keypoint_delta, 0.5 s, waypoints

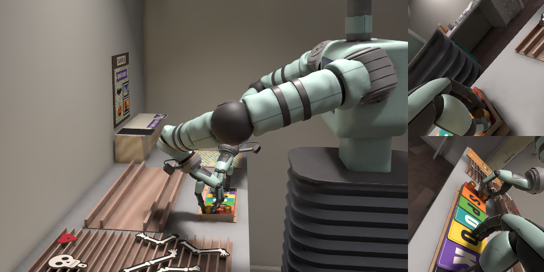R 65 489 1261, -4 100 -6, -48 -7 -88, 60, tips 13 3 105, 20 75 105, 5 75 105. L 23 475 1099, 0 100 1, -99 0 11, 11, tips 14 -26 104, 20 -50 105, 4 -50 105. Base. Camera 505, 1 25 97, 100 -2 0

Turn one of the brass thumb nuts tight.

R500509500499499498503501506t500502500i500500500m500501501 L501500502510501502486501498t498473488i498510496m500514493 B500500500
